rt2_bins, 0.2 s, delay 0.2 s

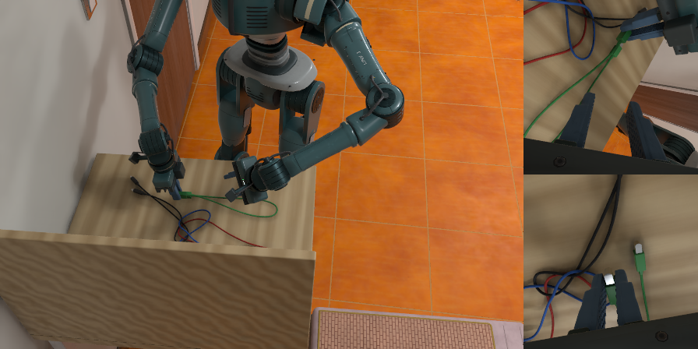R 503 31 888, -7 13 -99, -88 -48 0, 12. L 453 188 974, -8 -69 -72, -45 -62 64, 36. Base. Camera 1191 797 2162, -52 -36 -77, -55 84 -2

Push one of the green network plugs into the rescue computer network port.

0 128 128 128 128 128 128 255 128 128 128 128 128 128 172 128 128 128
